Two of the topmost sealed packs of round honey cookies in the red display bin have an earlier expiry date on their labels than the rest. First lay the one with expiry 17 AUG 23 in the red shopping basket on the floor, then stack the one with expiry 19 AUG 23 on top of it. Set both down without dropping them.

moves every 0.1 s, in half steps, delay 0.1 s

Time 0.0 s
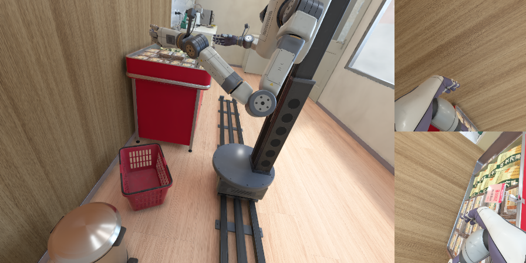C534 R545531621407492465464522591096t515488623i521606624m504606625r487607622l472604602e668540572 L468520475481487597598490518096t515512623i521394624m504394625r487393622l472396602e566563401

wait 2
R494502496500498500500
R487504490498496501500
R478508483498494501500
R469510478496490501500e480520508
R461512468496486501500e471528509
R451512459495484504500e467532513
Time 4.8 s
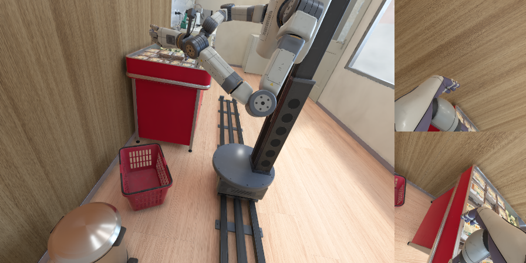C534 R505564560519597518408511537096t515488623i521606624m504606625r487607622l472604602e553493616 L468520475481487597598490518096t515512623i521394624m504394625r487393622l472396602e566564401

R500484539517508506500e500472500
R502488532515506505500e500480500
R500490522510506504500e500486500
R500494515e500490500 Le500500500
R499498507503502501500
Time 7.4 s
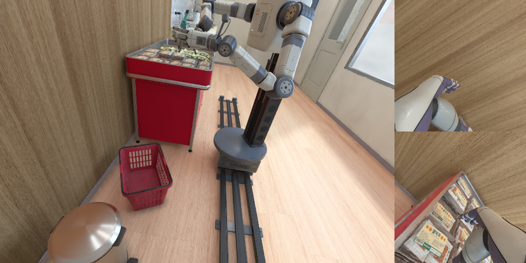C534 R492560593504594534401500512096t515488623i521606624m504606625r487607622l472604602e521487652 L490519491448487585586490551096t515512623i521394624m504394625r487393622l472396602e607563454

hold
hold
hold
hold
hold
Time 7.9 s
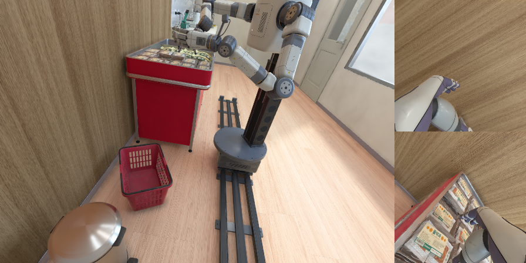C534 R491560592504594534401500512096t515488623i521606624m504606625r487607622l472604602e521487652 L489520491449487585586490551096t515512623i521394624m504394625r487393622l472396602e608563454

hold
hold
Rt500498500i500503499m500501500
Rt500492496i500510495m500506497r500503499l500501499
Rt499485491i500518489m500513492r500510495l499506496
Rt501481487i500520485m500520486r500516490l498513490
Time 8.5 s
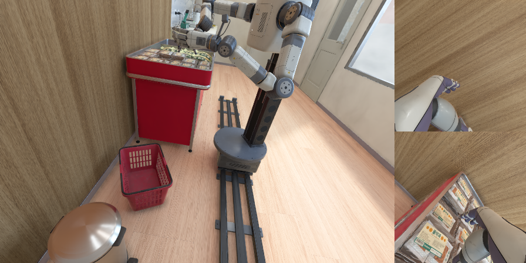C534 R491560593504594534401500512096t515485622i521609623m504608625r487607621l472604602e521487652 L489520491449487585586490551096t515512623i521394624m504394625r487393622l472396602e608563454

Rt500484488m500514489r500517488l498516486
Ri500510490m500511491r500511491l498514486
Rt497496496i500504495r500507493l499509490
Rt499499498r500505495
Rt501502501i500495503m500497502r500499501l501499501
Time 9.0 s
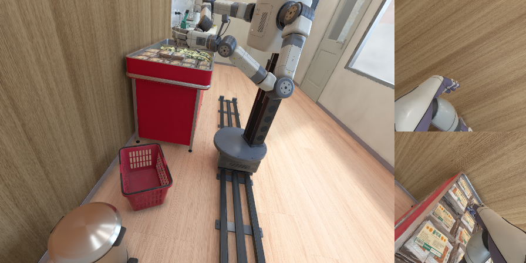C534 R491560593504594534401500512096t514464607i521630607m504629609r487627608l470621588e521487652 L489520491449487585586490551096t515512623i521394624m504394625r487393622l472396602e608563454

R502512495494500500500t502509508i500488510m500488510r500489509l502494506
R504528488486500502500t501511509m500488509
R505552481477500503500t500510508i500496504m500495504r500495504l500496504
R506570476469498504500t500504503i500499500r500497502
R504584479467498505500t500503501i500495502m500497501e514542518
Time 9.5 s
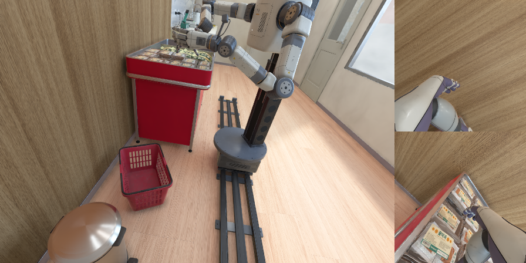C534 R492567589503597524401500512096t515476616i521620616m504620617r487620614l472614595e522492654 L489520491449487585586490551096t515512623i521394624m504394625r487393622l472396602e608563454

R503592486471500503500t500496497i500497502m500497502
R503584492481500501500t500500499
R501570497t500507503i500497501m500498501r500496503l500496503
R499552498t500499500i500500501m500499501r500498502l500499501
R500540500t500502502i500497502m500496503r500495503l500495504
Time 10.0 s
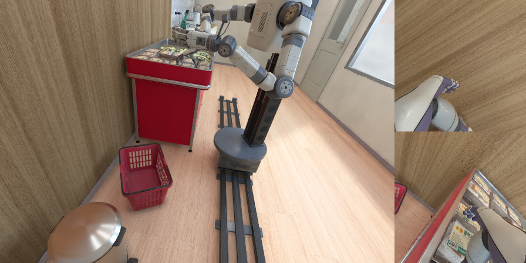C534 R492585586501600507401501511096t515477616i521616617m504617619r487617616l472613596e524500655 L489520491449487585586490551096t515512623i521394624m504394625r487393622l472396602e608563454

R500524500t500502502i500497502m500496503r500494503l500495503
Ri500494503m500495503r500494503l500496503
R500502500t500503502i500496503m500495503r500495503l500494504
Rt500503501i500497502m500495502r500496502l500496503
Rt500506503i500495503m500495502r500495501l501495503
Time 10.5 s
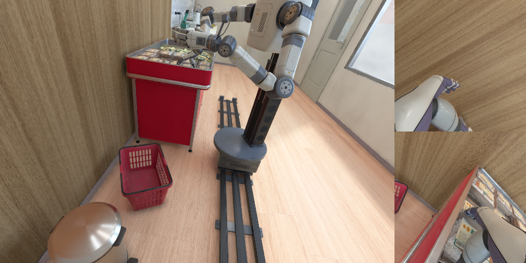C534 R492591586501600507401500511096t515480619i521612621m504611623r488609620l472607600e524504654 L489520491449487585586490551096t515512623i521394624m504394625r487393622l472396602e608563454

Rt500506503i500494503m500495501r500494500l501496502
Ri500493503m500496501r500494500
Rt500507503i500492503m500497501r500494500l500499501
Rt500503501i500497501m500494501r500493501
Rr500493501
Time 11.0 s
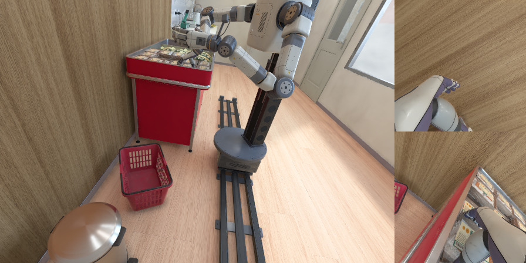C534 R492591586501600507401500511096t515483621i521608623m504605625r487603621l472602603e524504654 L489520491449487585586490551096t515512623i521394624m504394625r487393622l472396602e608563454

Rm500495500r500493501l500496502
Ri500499500m500495500l500496502
R502504499m500495500r500499500l500495502
R502506499m500494500l500495502
R502508499i501500500l500495502
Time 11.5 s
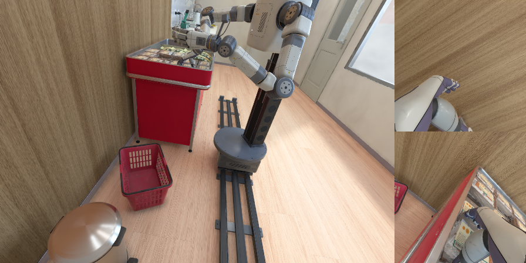C534 R492591586501600507401500511096t515482620i520608623m504602625r487600621l472597606e524504654 L489520491449487585586490551096t515512623i521394624m504394625r487393622l472396602e608563454

R502510499l500499501
R504512499t500506502m500498500l500503499
R504512500t500523507i500492503m500494501r500497501l500504498
R504512500t501538508i500483505m500489501r500494501
Rt502546505i499478505m500486501l500499500e497498497
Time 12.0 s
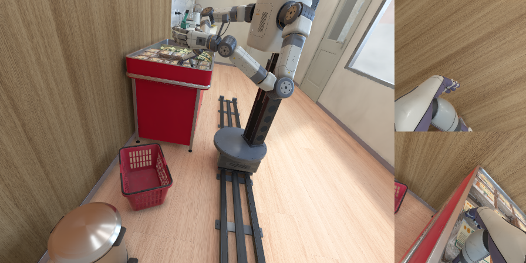C534 R492591586500600507401500511096t514485622i521608623m504601625r487601621l472598606e524504653 L489520491449487585586490551096t515512623i521394624m504394625r487393622l472396602e608563454

Rt502542502i500479505m500486500l500498501
Rt502539499i500480504m501486499r500494501l500496502
hold
Rt502531496m500488499l500498501
Rt502529496i500483502r500495500l500498501
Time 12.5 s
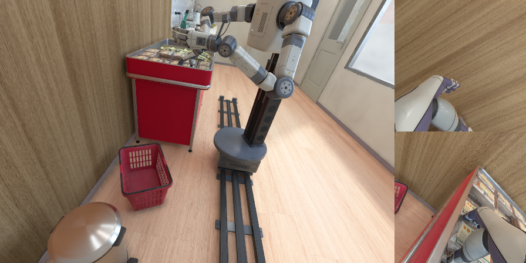C534 R492592586500600507401500511069t514510627i521597627m504593625r488597622l473596606e523504653 L489520491449487585586490551096t515512623i521394624m504394625r487393622l472396602e608563454

Ri499483502
R503504501t502528495i499483501m501488499r500495500
R503500501i500484501r500495500
R503494501t502527494i500484500m501488499r500495500
R503490501t502527494i500484500m500487499r500494500
R502486499t502528493i500483499m500486499
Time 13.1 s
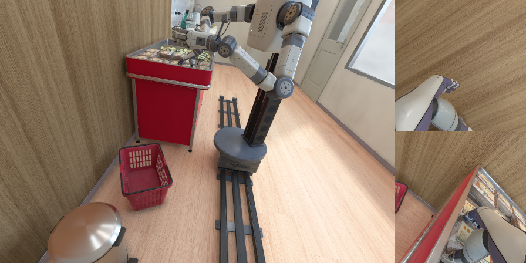C534 R492591586501600507401500511060t515515626i521590627m504590625r488595621l473596607e523503653 L489520491449487585586490551096t515512623i521394624m504394625r487393622l472396602e608563454

R502484499t503530492i500481498m500483498r500494501
R502482499t503531490i500479497m501481497
R503480497t503532490i500478497m501480498r500495500
R503482497t503532489i500478496m500480497l499498501
Rt503533489i500479497m500480497r500495500
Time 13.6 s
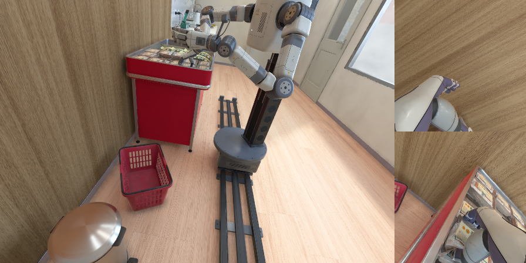C534 R492589587501600508401501511047t515521624i520583626m504583625r488591622l473595607e524502654 L489520491449487585586490551096t515512623i521394624m504394625r487393622l472396602e607563454

Rt503533489i500479497m500479497r500495500l499498501
Rt503533489i500479497
Rt503533488i501479496m500480496r499495500l500498501
R503484497t504534488m500480496r499495500l500498501
R504464499496500501500i501480496l500498501
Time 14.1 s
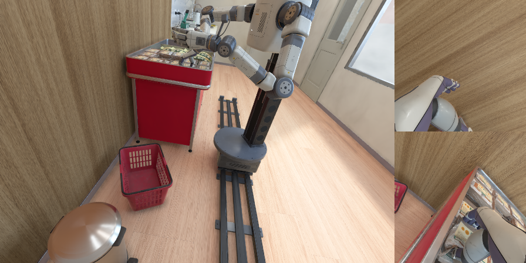C534 R492588587501600508401501511038t515524623i520577625m504578626r488588622l473594607e524502654 L489520491449487585586490551096t515512623i521394624m504394625r487393622l472396602e608563454

R504446500t504533488i500480496m500480495r500495500l499498501
R503436501497502503500l499498501e510470520
R504440500497502503500t502533487i500480496m501480495l499498501e509472516
R502452499r500495499l500498501e507478512
R502452499t500533486i501479495l500498501e507478512
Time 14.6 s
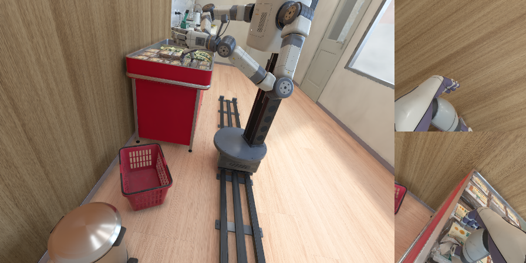C534 R493580587501600507401501511033t519527624i519576625m504574627r488585622l472592608e525498657 L488520491448487585586490551096t515512623i521394624m504394625r487393622l472396602e608563454

Rt500533486m500481494r499495500l500498501
Rt500534486i501479494r499495500
Ri501479494m499482494r499495500l499498501
R503472501497508503500i501479494m499482494r500495500l499498501
R505464502497518503500t498534485i501479494m500482494r500495500
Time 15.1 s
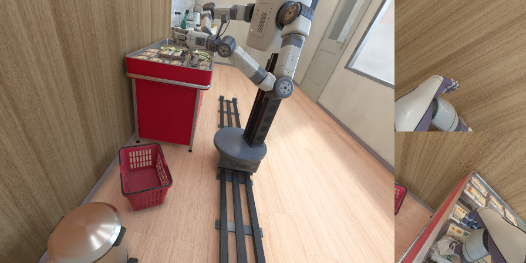C534 R493578587502600507401501511029t522528624i519573625m505571626r488582621l473590609e525496657 L489520491448487585586490551096t515512623i521394624m504394625r487393622l472396602e608563454

R507456501498530505500r500495500
R508452503498536505500t498535485i501479494m500482494
R509450505498536505500r500495499
R507450506498532505500t498536484i501480494m499480493
R505454507498524505500r499495499
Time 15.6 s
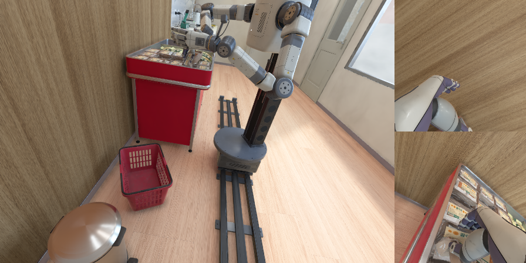C534 R495574586503600507406500534025t523529624i520567625m505570628r489579621l474589609e523497654 L488520491448487585586490551096t515512623i521394624m504394625r487393622l472396602e608563454

Rt498536484i500483495m500480493
Rm501480493r499496500
Rt498537483i499485495r499496500
Rt498539482m502480492r499496500
R497468508497502503500t497539482i500485494r499496500
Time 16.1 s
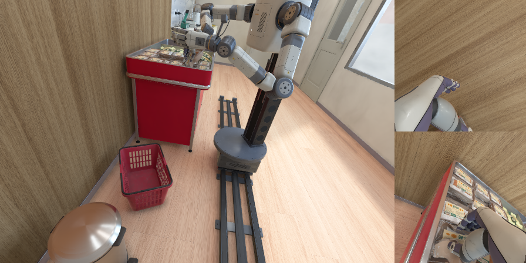C534 R495572586503600507408500540021t523528625i520562624m503566628r489576621l474589609e522497652 L488520491448487585586490551096t515512623i521394624m504394625r487393622l472396602e608563454

R492466507497490503500t497539482m501481492r499496499
R490464508497478503500r499495499e518480527 Le500500500
R489464509497468503500t497539482e526472537
R487462510497464503500m501481492e529476540 Le500500500
R482462509495462504500i499486495e536474546
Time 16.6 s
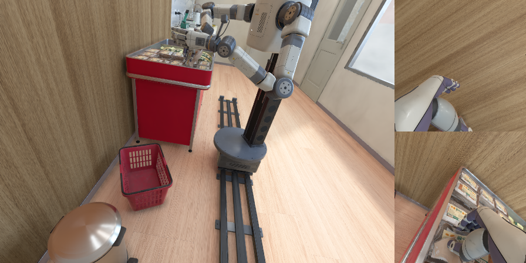C534 R494571587502600507402501521017t526530625i521561624m503563628r489573621l473589609e525495657 L489520491448487585586490551096t515512623i521394624m504394625r487393622l472396602e608563454

R480462510495462504500t495539482i499485495r499496499e538476547
R480460510496462506500e537474543
R480460510498462505500i499485494m502483492r499496500
R482468509497466503500t493532484i499486494m501484493
R482470509499472503500t493531484i499485494r500497500
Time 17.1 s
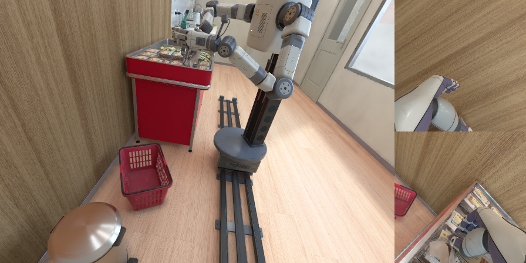C534 R492569587500600505400501491004t529539623i520558624m504559627r488569621l472589609e531492664 L489520491449487585586490551096t515512623i521394624m504394625r487393622l472396602e607564454

R486472508500484504500m500484492r500497500
Rt491530484r500497500
Ri500490496m502486493r500497500
Rt490530484r500497500
Rr500497499
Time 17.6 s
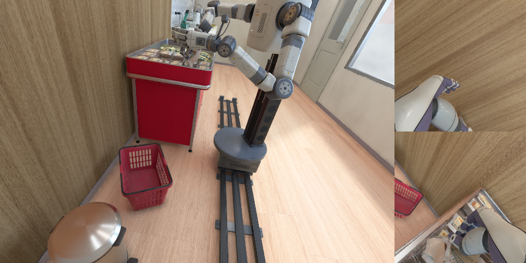C534 R491568587500600506402501481000t531543622i520548621m502553626r488565621l472589609e533491667 L489520491449487585586490551096t515512623i521394624m504394625r487393622l472396602e607564454

R491474506497508503500t490530484i500494497m503487494r500497499
R492470507499520503500
R495466509500532504500m502486493
R497462508501540504500t490530483i500496498r500499500
R499460509500542504500m499485492
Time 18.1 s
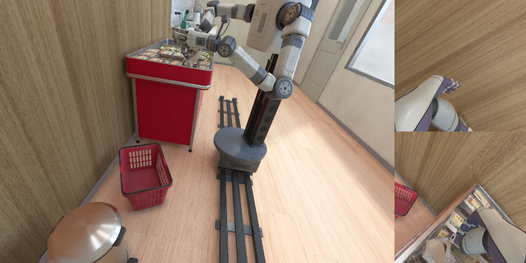C534 R492567588500600506400501494000t531543623i519545619m506555628r488562620l472589609e532491666 L489520491448487585586490551096t515512623i521394624m504394625r487393622l472396602e607564454

R497458510500544504500t490531483r500498500
R498456512500544504500e476488473
R498454512502546506500m499484491e478490472
R498454512502542506500t491533482m499490495r500497499e481492475
R506484509500536500500t492523486i501494497m499497499r500498500e483496479
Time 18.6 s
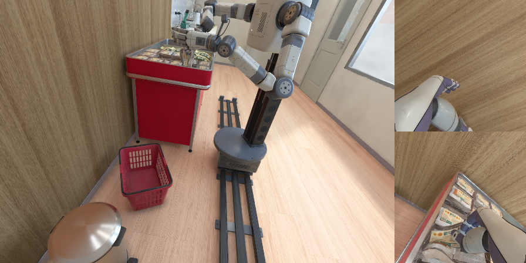C534 R493561590500600507404498528000t529552619i519547620m506542621r488561620l472588609e527491659 L489520491449487585586490550096t515512623i521394624m504394625r487393622l472396602e607563454

R503504503500526500500t492521487e484498483
Ri501491496
Rt491519488i500490496m500502500r500498500
hold
Rt490518489i499491496r500498500
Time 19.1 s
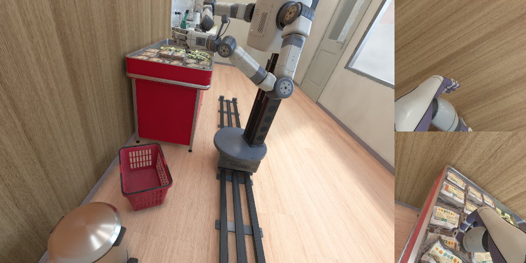C534 R494561590501600507409498542000t530554619i521549622m505540620r488558620l472588609e524490656 L489520491449487585586490551096t515512623i521394624m504394625r487393622l472396602e608563454

Rt490511494i499496499m500503502r500499500l500501500 L500500500
Rt489503498i499500501m500504503r500500501
R500500500t489495501i500504503m500506503r500501501l500501500
Rt488489503i500508504m499506503l500502499 L500500500
hold
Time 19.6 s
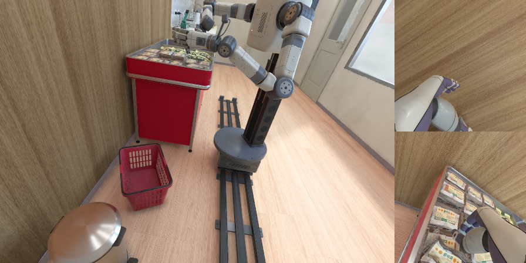C534 R494561590501600507409498542000t529550620i519549623m505547623r488558621l472589609e524490656 L489520491449487585586490551096t515512623i521394624m504394625r487393622l472396602e608563454

Rt489492501i500509503l501500500
Rt490493501i499508503l501498500
Rt497501499i499499500m501499500
Rt498493502i500495500m500501501r500496500l500495500
Rt498483502i501508500m500518501r500509501l501484500
